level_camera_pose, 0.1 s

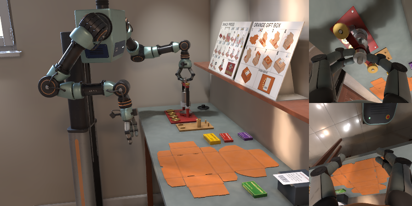R -124 518 1386, 14 99 -2, 13 0 99, 74, tips 0 -46 145, 12 45 147, -12 45 147. L 191 399 2092, 0 100 0, 85 0 -52, 23, tips 0 21 130, 12 -19 131, -12 -20 131. Base. Camera 645, -1 25 97, 100 4 0
R469629597514599498513500599074t500500500i500500500m500500500 L548600773500600500585500448023t500500500i500500500m500500500 B500500500

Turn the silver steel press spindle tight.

L548600773500600500553500415008t500494496i500505497m500505496
